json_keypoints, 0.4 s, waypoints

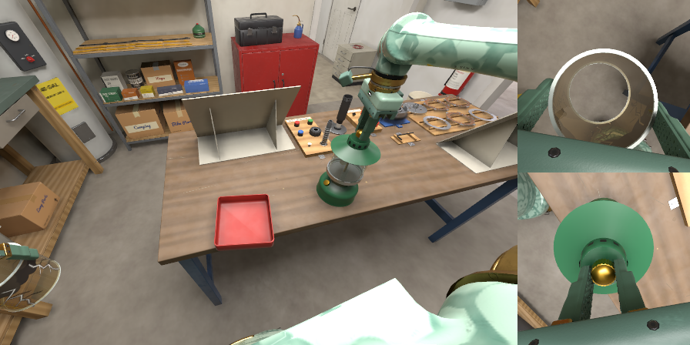R 442 -442 1123, 0 0 -100, 93 -36 0, 25. L 406 406 1035, 36 10 -93, 26 -96 0, 103. Base. Head -20 47. Camera 119 -27 1443, 64 -23 -73, -34 -94 0
{"right": {"points": [442.0, -442.6, 1242.9, 421.0, -434.4, 1122.9, 462.6, -450.6, 1122.8]}, "left": {"points": [362.9, 394.5, 1146.7, 422.0, 346.8, 1035.2, 389.6, 465.8, 1035.3]}, "base": [0.0, 0.0, 0.000], "head": [-0.350, 0.822]}

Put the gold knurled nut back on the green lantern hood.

{"right": {"points": [441.5, -442.3, 1242.6, 415.4, -432.1, 1122.6, 467.2, -452.1, 1122.5]}, "left": {"points": [362.3, 394.5, 1147.2, 420.1, 351.4, 1035.7, 390.5, 461.0, 1035.8]}, "base": [0.3, 0.2, 0.001], "head": [-0.348, 0.823]}
